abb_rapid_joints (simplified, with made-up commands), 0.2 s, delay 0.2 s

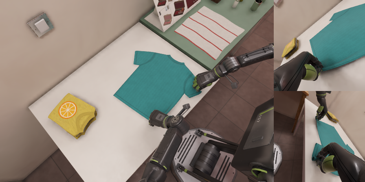R joints 4 70 -38 129 51 -39 3, 326 -212 16, 3 4 -100, 67 74 5, 0, tips 16 45 121, 21 59 125, 4 58 125, -12 53 122, -28 56 109. L joints 71 36 -103 119 -154 77 -85, 427 89 29, 0 0 -100, -100 3 0, 0, tips 15 -49 121, 22 -57 126, 3 -54 125, -12 -49 122, -27 -51 109. Torso joints 434. Base. Camera 349 332 942, 27 -32 -91, -82 -57 -4
T_ROB_R: MoveAbsJ [3.9,70.1,-37.6,128.8,50.9,-39.3,3.4], v10, fine, tool0;
T_ROB_R: g_MoveTo 0.0;
T_ROB_R: Set_thumb [15.6,44.9,121.3];
T_ROB_R: Set_index [20.9,58.6,125.0];
T_ROB_R: Set_middle [3.6,57.6,124.5];
T_ROB_R: Set_ring [-12.5,53.4,121.7];
T_ROB_R: Set_little [-28.0,55.9,109.2];
T_ROB_L: MoveAbsJ [71.1,36.2,-103.5,118.7,-153.8,76.6,-85.2], v10, fine, tool0;
T_ROB_L: g_MoveTo 0.0;
T_ROB_L: Set_thumb [15.5,-49.1,120.7];
T_ROB_L: Set_index [21.8,-57.0,125.9];
T_ROB_L: Set_middle [3.1,-53.6,125.1];
T_ROB_L: Set_ring [-12.2,-48.7,121.8];
T_ROB_L: Set_little [-27.2,-51.1,109.4];
Set_torso [433.8];
Set_base [0.0,0.0,0.0];

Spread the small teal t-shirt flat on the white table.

T_ROB_R: MoveAbsJ [6.1,69.8,-36.1,131.1,50.7,-45.0,7.6], v60, fine, tool0;
T_ROB_R: Set_thumb [16.8,52.1,118.3];
T_ROB_R: Set_index [20.3,49.8,122.0];
T_ROB_R: Set_middle [4.1,54.7,123.5];
T_ROB_R: Set_ring [-12.5,53.9,121.6];
T_ROB_R: Set_little [-27.9,55.8,109.2];
T_ROB_L: Set_thumb [20.1,-76.0,104.0];
T_ROB_L: Set_index [19.3,-34.1,115.5];
T_ROB_L: Set_middle [4.7,-43.7,119.6];
T_ROB_L: Set_ring [-12.2,-49.1,121.8];
T_ROB_L: Set_little [-27.1,-51.1,109.4];
